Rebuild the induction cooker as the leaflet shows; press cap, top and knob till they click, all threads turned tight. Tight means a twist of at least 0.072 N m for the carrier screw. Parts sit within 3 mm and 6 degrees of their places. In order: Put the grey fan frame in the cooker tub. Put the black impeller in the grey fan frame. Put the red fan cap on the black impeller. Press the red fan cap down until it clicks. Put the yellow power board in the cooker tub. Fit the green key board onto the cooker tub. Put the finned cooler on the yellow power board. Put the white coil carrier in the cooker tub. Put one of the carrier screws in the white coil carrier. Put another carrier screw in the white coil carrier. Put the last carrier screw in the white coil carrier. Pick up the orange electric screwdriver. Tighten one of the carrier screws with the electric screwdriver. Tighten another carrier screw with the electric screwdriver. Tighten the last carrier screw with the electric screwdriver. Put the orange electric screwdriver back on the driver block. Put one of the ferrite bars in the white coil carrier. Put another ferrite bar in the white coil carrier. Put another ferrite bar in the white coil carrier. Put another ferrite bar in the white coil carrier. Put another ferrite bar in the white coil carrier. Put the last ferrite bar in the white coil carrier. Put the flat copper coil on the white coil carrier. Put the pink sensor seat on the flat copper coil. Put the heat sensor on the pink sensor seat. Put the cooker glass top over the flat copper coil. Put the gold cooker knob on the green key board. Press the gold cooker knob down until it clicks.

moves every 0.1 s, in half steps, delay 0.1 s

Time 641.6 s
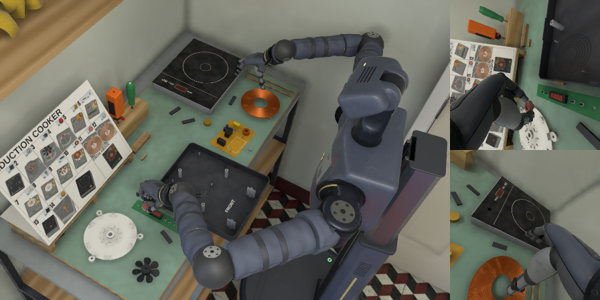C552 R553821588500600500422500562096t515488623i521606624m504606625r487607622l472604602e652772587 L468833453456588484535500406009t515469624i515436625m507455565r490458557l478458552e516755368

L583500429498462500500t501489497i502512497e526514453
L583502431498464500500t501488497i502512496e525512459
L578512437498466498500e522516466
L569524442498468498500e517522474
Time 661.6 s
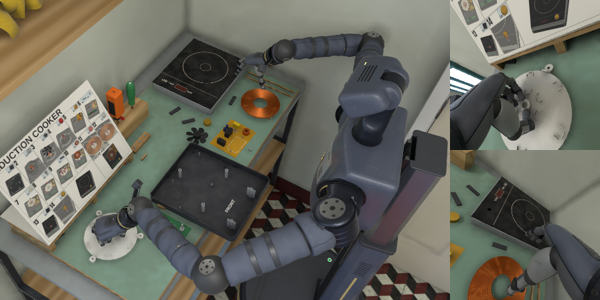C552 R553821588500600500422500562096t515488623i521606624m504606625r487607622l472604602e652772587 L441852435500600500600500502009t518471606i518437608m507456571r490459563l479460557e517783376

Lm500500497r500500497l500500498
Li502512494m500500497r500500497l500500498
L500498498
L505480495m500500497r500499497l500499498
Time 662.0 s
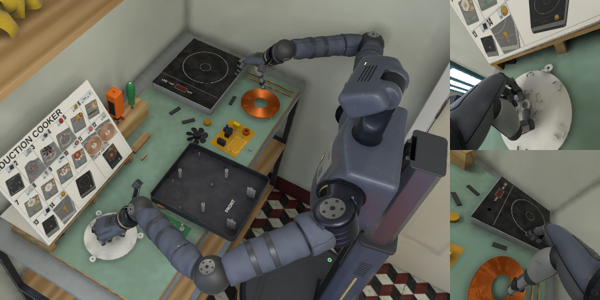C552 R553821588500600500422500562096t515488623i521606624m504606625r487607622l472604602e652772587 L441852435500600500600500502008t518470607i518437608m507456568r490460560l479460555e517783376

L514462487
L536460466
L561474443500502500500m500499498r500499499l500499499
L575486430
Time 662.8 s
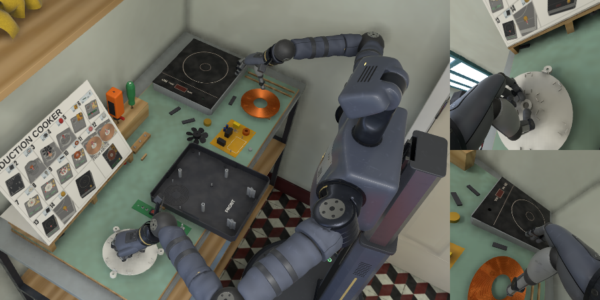C552 R552821588500600500422500562096t515488623i521606624m504606625r487607622l472604602e652772587 L460844418499600500600501501009t518470607i518438608m507455563r490458556l478458551e529777352

L522526480
L509522495
hold
hold
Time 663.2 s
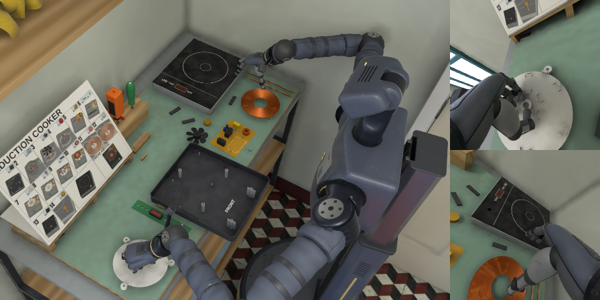C552 R553821588500600500422500562096t515488623i521606624m504606625r487607622l472604602e652772587 L466848412500600500600500500009t518470607i518438608m507455563r490457556l478458551e533777346

hold
L500502498504502498500
L498508498509504495500
L496512496513506491500
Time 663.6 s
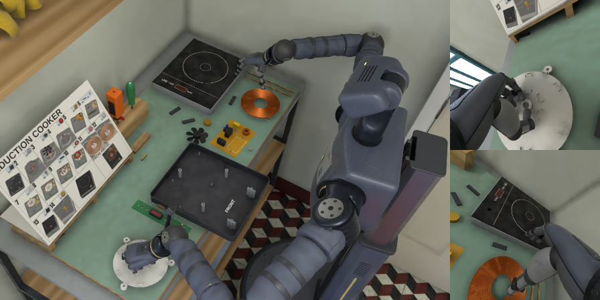C552 R553821588500600500422500562096t515488623i521606624m504606625r487607622l472604602e652772587 L466848412500600500600500500009t518470607i518438608m507455563r490457556l478458551e534777346

L496514498515508490500
L498510498515506492500
L498506500511504495500
hold
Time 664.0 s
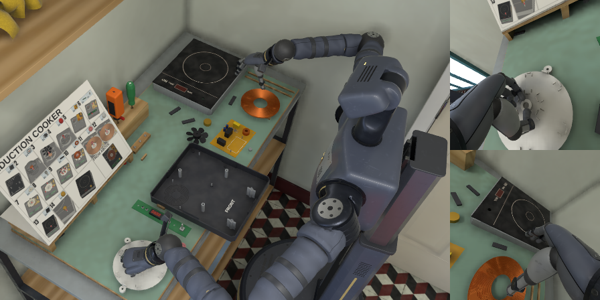C552 R552821588500600500422500562096t515488623i521606624m504606625r487607622l472604602e652772587 L466851412507599511600493495009t518470607i518438608m507455563r490457556l478458551e535777345

L500500500
hold
hold
R486496484500496500500 Lt500494497i501506497
R469492470500490500500e451368524 Lt499500500i500501500
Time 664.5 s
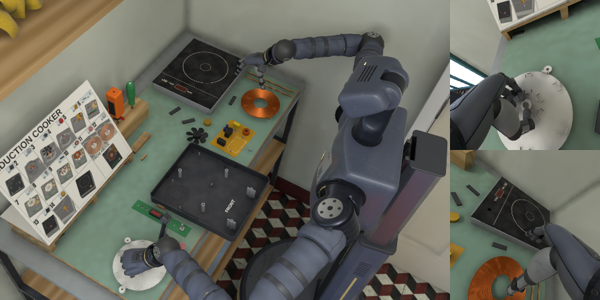C552 R552821588500600500422500562096t515488623i521606624m504606625r487607622l472604602e652772587 L466851412508599513600493494009t518470607i518438608m507455563r490457556l478458551e535777345

R455486456500484500500e421324517 Lt500502500i500498500
R442488441500480500500e399352502 Lt500503500i500497500
R435486432500478500500 L500502498t500505500i499495500
R432486428498476500500 Lt500502500m500501505r500500503l501502503
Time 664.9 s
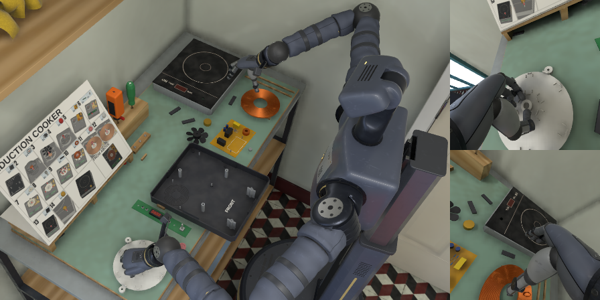C552 R544819580500600501416499554096t515488623i521606624m504606625r487607622l472604602e637742590 L466851412508599512600493494011t518472607i518436608m507455563r490457556l478458551e535776345

R432484430498474502500 Lt500500499m500501506r500501504l501503504
R432484430498474502500 Lm500500507r500502507l500501504
R430484429500474502500 L500484500i500500499m500500506r500501504l500501502
R430484427500476502500 L500466500m500500505r500499503l500500502
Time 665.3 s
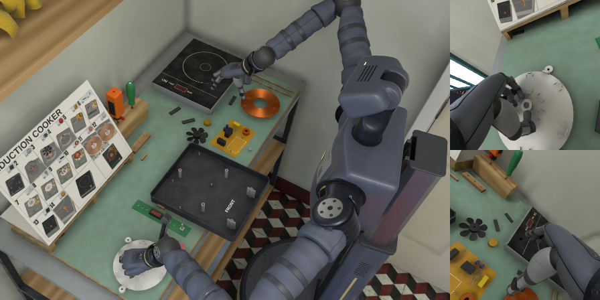C552 R529816564500600500407500537096t515488623i521606624m504606625r487607622l472604602e616729586 L466851412508599512600493494014t518474607i517433608m507456569r490459560l478460555e535777344

R435488432500478500500 L502452498498494500500r500500502
R444494441500480500500 L507450495496486502500r500500502l501500502
R462508461500486502500 L509456495492478503500
R482522482498492502500 L511466493487472505500r500500502l500500502
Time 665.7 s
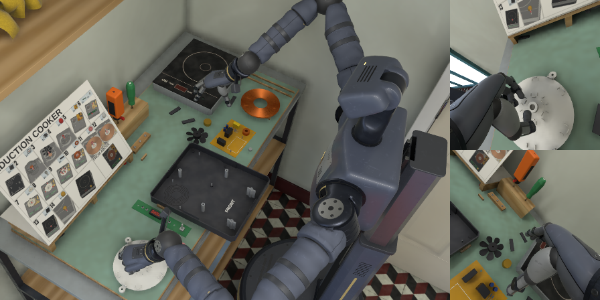C552 R516814549501600501402500521096t515488623i521606624m504606625r487607622l472604602e599723579 L466843411507599511600493499014t518474606i517433607m507456574r490459564l478460557e536774343

R494522497 L511470493487470505500l500500502e489492509
L509472493487470507500r500501501
L507478493489476505500
L507486495492482503500
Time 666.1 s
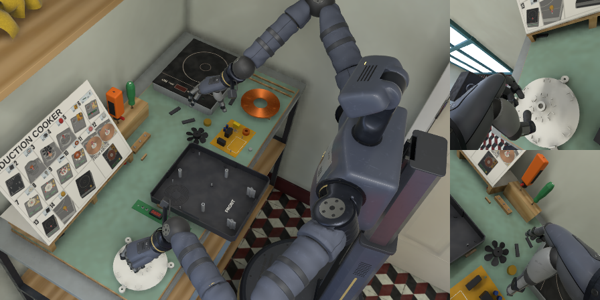C552 R513818547500600500402500517096t515488623i521606624m504606625r487607622l472604602e595725578 L468836409502600505598497518014t518474606i517433607m507456574r490459566l478460559e534772344

L502492496496490502500
hold
hold
hold
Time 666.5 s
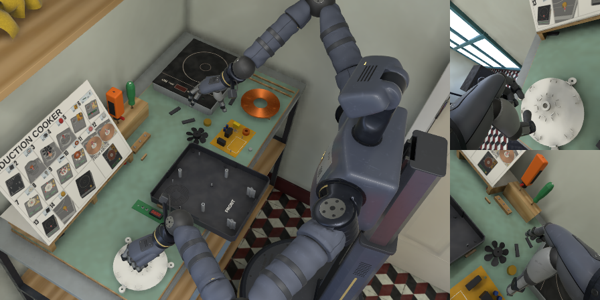C552 R513817547500600500402500518096t515488623i521606624m504606625r487607622l472604602e595725579 L469834408499600500596501529014t518474606i517433607m507456574r490460566l478460559e533773346

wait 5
R502498502
R503494508502502500500
R504490515502504502500
R508486521500506502500e518490502
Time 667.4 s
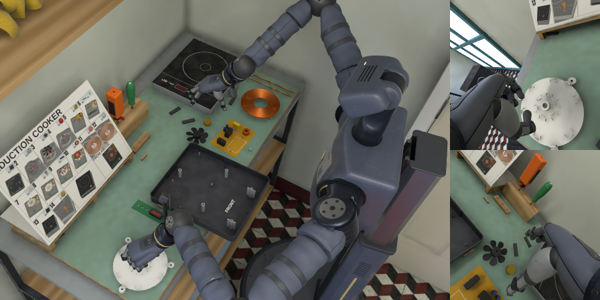C552 R513816548500600501402499519096t515488623i521606624m504606625r487607622l472604602e596725579 L469834408499600500596501529014t518474606i517433607m507456574r490460566l478460559e533773346

R511482527500510502500e522484501
R512478534500512502500e528484503 L500498500
R514476538500512504500e534484504
R517472542500514504500e538482502
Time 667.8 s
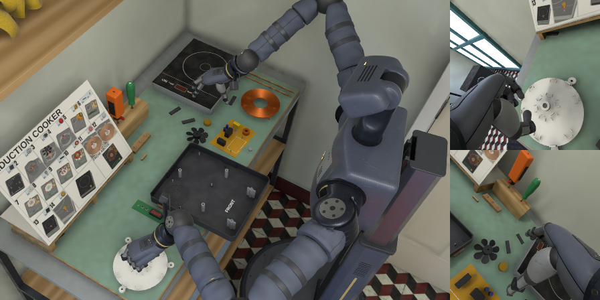C552 R516813555498600500403498526096t515488623i521606624m504606625r487607622l472604602e601722579 L469834408499600500596500529014t518474606i517433607m507456574r490460566l478460559e533773346

R523470547500516504500e544482503
R524466549497518506500e548482502
R529466548495518505500e552482502
R531466548495520505500e556486503
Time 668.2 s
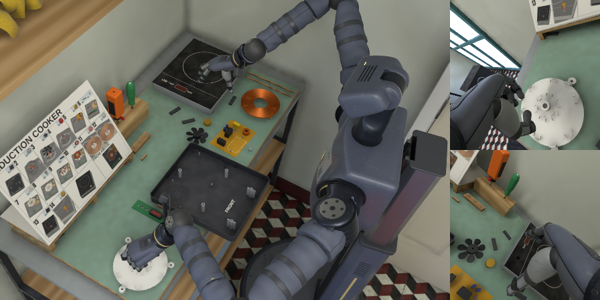C552 R520806565493600499407494537096t515488623i521606624m504606625r487607622l472604602e610719580 L469834408499600500596500529014t518474606i517433607m507456574r490460566l478460559e533773346

R533466546493520507500e558488501
R537466545491522509500e562494501
R537468543489522509500e566498502
R540472537487522511500e566504502
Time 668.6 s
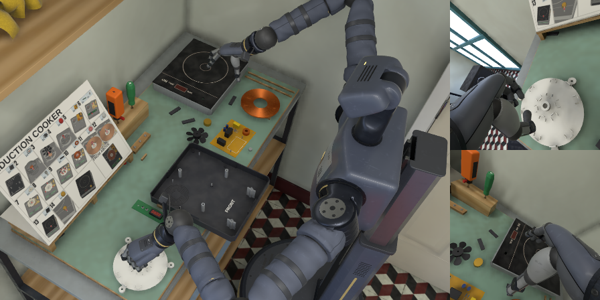C552 R527798574487599494415491552096t515488623i521606624m504606625r487607622l472604602e623717581 L469834408499600500596500529014t518474606i517433607m507456574r490460566l478460559e533773346

R539474531485522510500e568510502
R537476525482520512500e566516500
R536482518479520512500e564524501
R531484510476518513500e560528501
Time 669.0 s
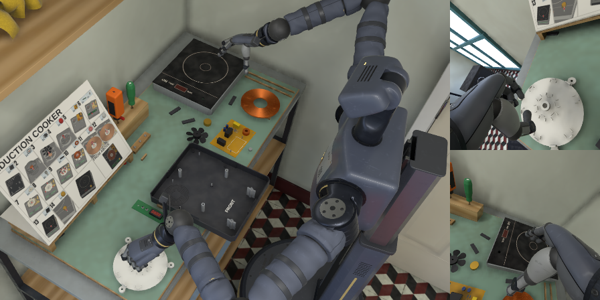C552 R535793580477596485425492565096t515488623i521606624m504606625r487607622l472604602e638719581 L469834408499600500596500529014t518474606i517433607m507456574r490460566l478460559e533773346

R528488503476516513500e554532502
R523494497476514513500e550540504
R519500496476512513500e543550507
R514514498479508510500e537562510
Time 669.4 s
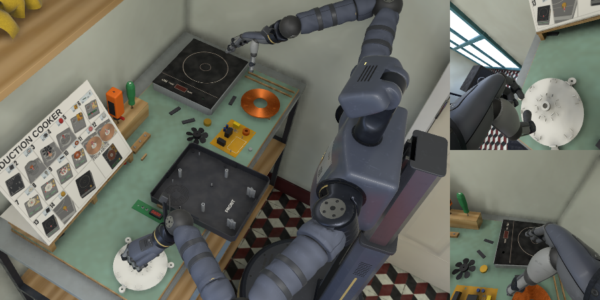C552 R539791580466590473433496574096t515488623i521606624m504606625r487607622l472604602e650727582 L469834408499600500596501529014t518474606i517433607m507456574r490460566l478460559e533773346

R508530501483504506500e524572515
R500544502490500501500e510580519
R492552497492496497500e498580520
R482556484494492497500e484582520
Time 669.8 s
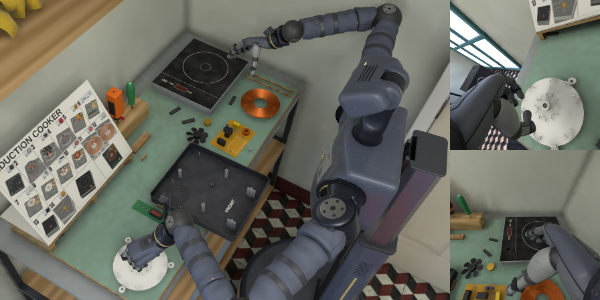C552 R541796580460584464435503576096t515488623i521606624m504606625r487607622l472604602e656741585 L469834408499600500596501529014t518474606i517433607m507456574r490460566l478460559e533773346

R473554471496488496500e469576521
R466550460501482494500e458566517
R463546453503480494500e452560517
R458538447505478495500e444548514 Le498500500
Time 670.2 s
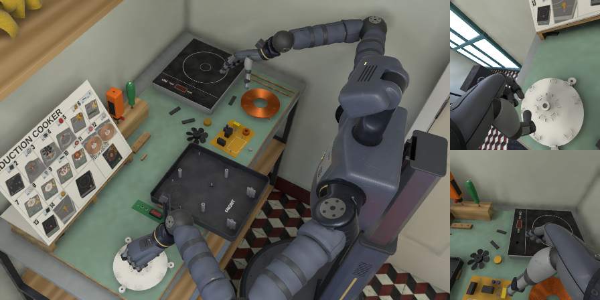C552 R535809573468585457427507568096t515488623i521606624m504606625r487607622l472604602e650757589 L469834408499600500596501529014t518474606i517433607m507456574r490460566l478460559e533773346

R456532445509476495500e436534513
R455526440513474493500e428524512
R457522441515474494500e427518508
R462518447517474494500e431510504
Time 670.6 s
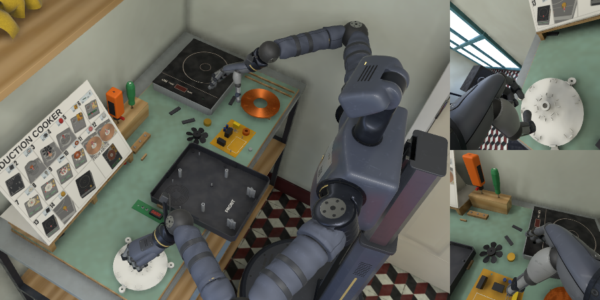C552 R527816561479589458417507555096t515488623i521606624m504606625r487607622l472604602e636765592 L469834408499600500596501529014t518474606i517433607m507456574r490460566l478460559e533772346

R465512452519474494500e431498502
R471508458521476494500e436486501
R474506465521478494500e442482499
R475504469521480494500e442484495
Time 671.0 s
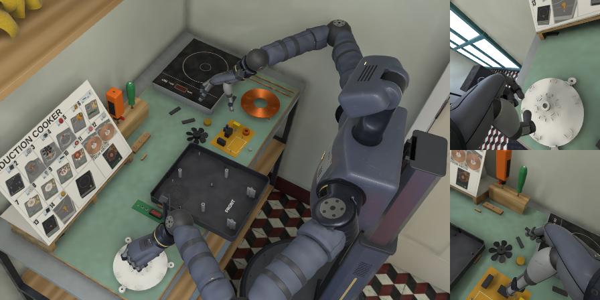C552 R520818552490594469408504540096t515488623i521606624m504606625r487607622l472604602e622765592 L469834408499600500596501529014t518474606i517433607m507456574r490460566l478460559e533772346

R479500475523482495500e446482494
R480498482523484497500e454476495
R483498488521484496500e460472495
R487496490518486498500e469474492
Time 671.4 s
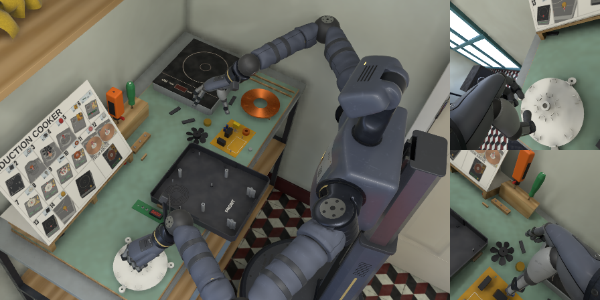C552 R516819548496598482404502529096t515488623i521606624m504606625r487607622l472604602e611761591 L469834408499600500596500529014t518474606i517433607m507456574r490460566l478460559e533773346

R489494495516488498500e473478493
R490496497516492498500e475480493
R492496499514494498500e479484493
R494496499510494499500e485486494
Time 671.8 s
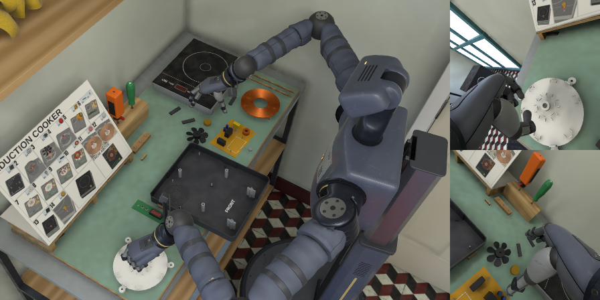C552 R514818547499600496402500520096t515488623i521606624m504606625r487607622l472604602e605756589 L469834408499600500596501529014t518474606i517433607m507456574r490460566l478460559e533772346

R496496500506496499500
hold
hold
B500500499
B503500489
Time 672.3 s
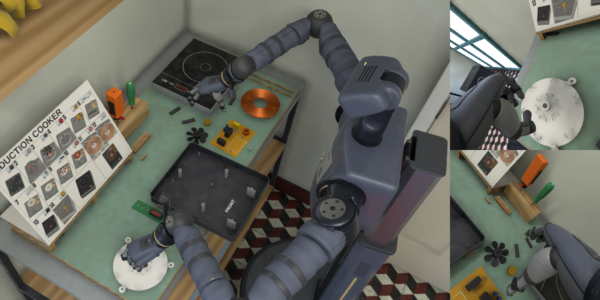C552 R513817547500600500402500518096t515488623i521606624m504606625r487607622l472604602e602754589 L469834408499600500596501529014t518474606i517433607m507456574r490460566l478460559e533773346

B507500471
R500502504 L500500504 B510500454
R501504508500500500500 L499500508 B512499446
B512499448
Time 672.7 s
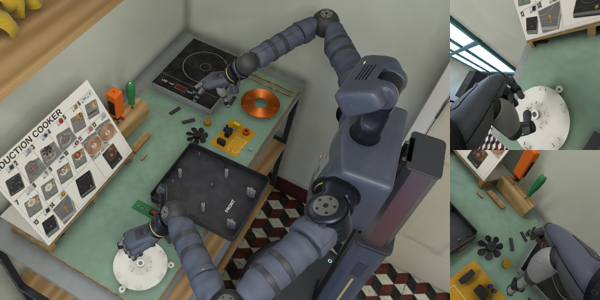C552 R518817555500600500403500525096t515488623i521606624m504606625r487607622l472604602e610754591 L464834420499600501598500522014t518474606i517433607m507456574r490460566l478460559e524773353

B509500460
R500498496 B505500480
R499496492 L501500492
hold
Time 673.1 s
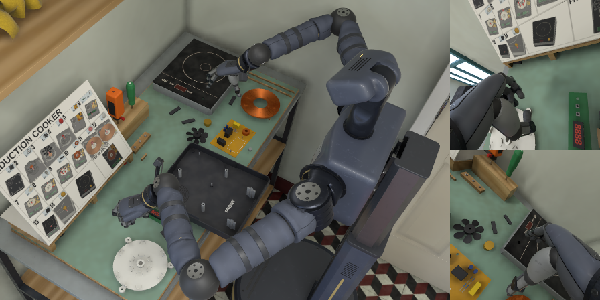C552 R528818570500600500407500536096t515488623i521606624m504606625r487607622l472604602e624754593 L458834442500600500600500510014t518474606i517433607m507456574r490460566l478460559e509773368

hold
hold
hold
hold
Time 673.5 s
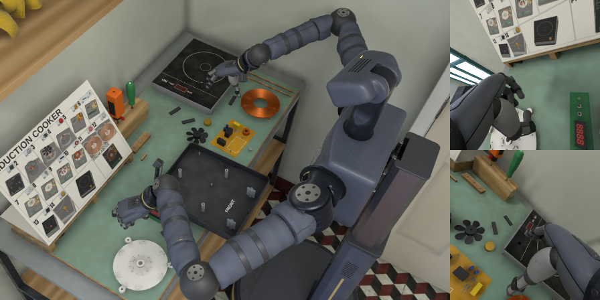C552 R527817569500600500407500536096t515488623i521606624m504606625r487607622l472604602e623754593 L458834441499600500599500510014t518474606i517433607m507456574r490460566l478460559e509773367

L500500498
hold
hold
hold
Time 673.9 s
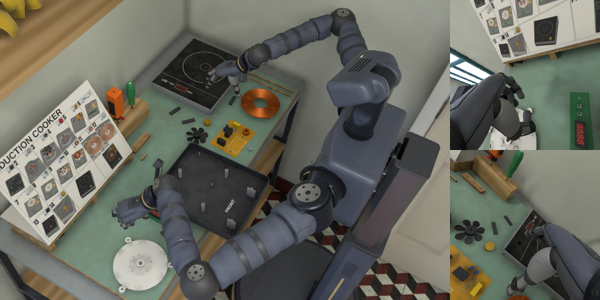C552 R527817569500600500407500536096t515488623i521606624m504606625r487607622l472604602e623754593 L458834441499600500599501510014t518474606i517433607m507456574r490460566l478460559e509773367

R500496500 L500496500
R500484500e500486500 L500484500e500486500
R500468500e500468500 L500468500e500468500
R500456500e500456500 L500456500e500456500
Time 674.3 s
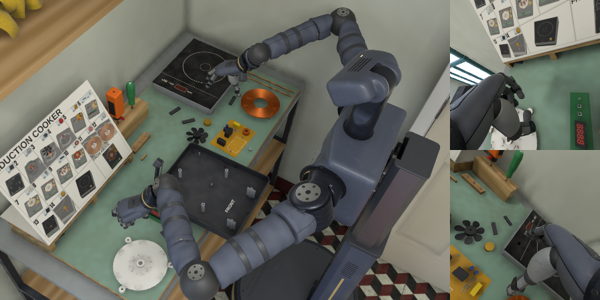C552 R527817569500600500407500536096t515488623i521606624m504606625r487607622l472604602e623753593 L458833441500600500599500510014t518474606i517433607m507456574r490460566l478460559e509772367

R502456500e500456500 L502456500e500456500
R502464500e500460500 L502464500e500460500
R500478500e500474500 L500478500e500474500
hold
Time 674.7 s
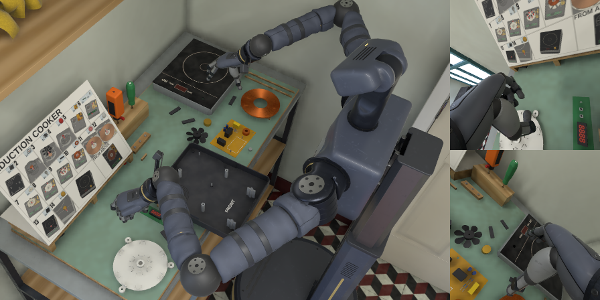C552 R527807569500600500407500536096t515488623i521606624m504606625r487607622l472604602e623744593 L458823441499600500599501510014t518474606i517433607m507456574r490460566l478460559e509763367

hold
hold
hold
hold
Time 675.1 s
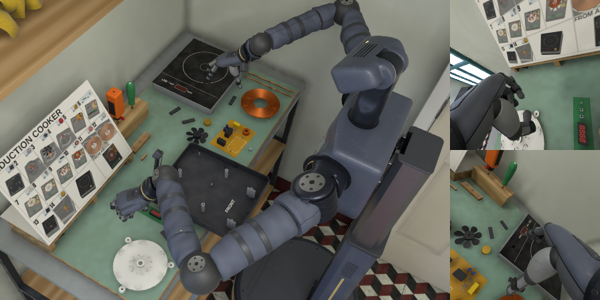C552 R527806569500600500407500536096t515488623i521606624m504606625r487607622l472604602e623743593 L458823441500600500599500510014t518474606i517433607m507456574r490460566l478460559e509761367

L520506500500508500500t500499500
L540516503500518500500
L562526503500528500500i500501500
L576530505500536500500
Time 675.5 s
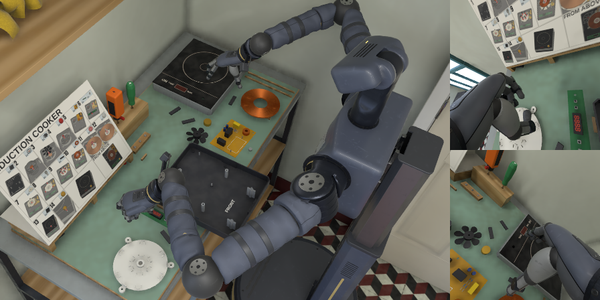C552 R527806569500600500407500536096t515488623i521606624m504606625r487607622l472604602e623743593 L462824441500600500600500504014t518473606i517433607m507456574r490460566l478460559e511762365

L584534504500540500500
L584536506500540500500
L584536506500540498500
L582536506500538498500
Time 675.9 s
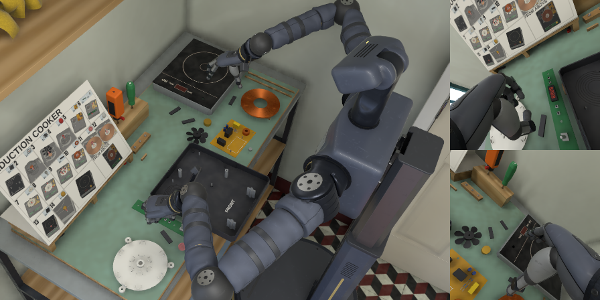C552 R527806569500600500407500536096t515488623i521606624m504606625r487607622l472604602e623743593 L481832443499600500596501473013t518473606i517434607m507456574r490460566l478460559e516762359

L570538506500532500500
L556544505500524500500
L532546502500516498500
L514542502
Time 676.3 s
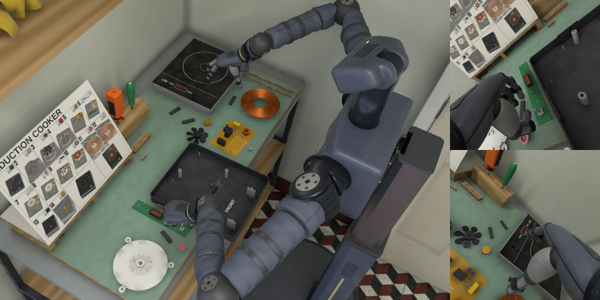C552 R527806569500600500407500536096t515488623i521606624m504606625r487607622l472604602e623743593 L495841444500600500588500453013t518473606i517434607m507456574r490460566l478460559e519764356

L502524500
hold
L500500498
hold
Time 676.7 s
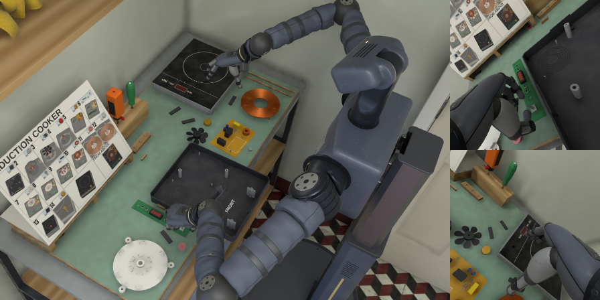C552 R527806569500600500407500536096t515488623i521606624m504606625r487607622l472604602e623743593 L495845444500600500587500451013t518473606i517434607m507456574r490460566l478460559e519766357

L502502500
L500512500e495500505
L500522500
L500526502
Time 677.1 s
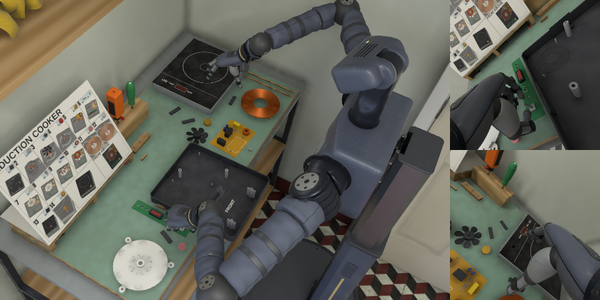C552 R527806569500600500407500536096t515488623i521606624m504606625r487607622l472604602e623743593 L496847444500600500587500452013t518473606i517434607m507456574r490460566l478460559e519766357

L502528500
L502526500
L502524500
L502514500
